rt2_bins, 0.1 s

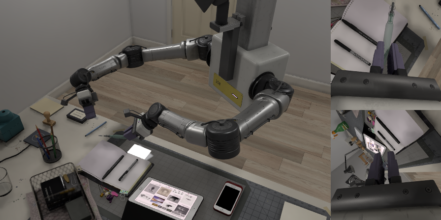R 671 -181 172, 8 76 -65, -28 -61 -74, 11. L 566 -18 145, 64 -40 -65, -50 -86 4, 11. Base. Camera 889 911 1037, -37 -69 -62, -88 48 -1

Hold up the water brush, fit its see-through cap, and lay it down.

0 123 128 132 136 140 123 255 125 131 135 131 127 109 255 128 128 128
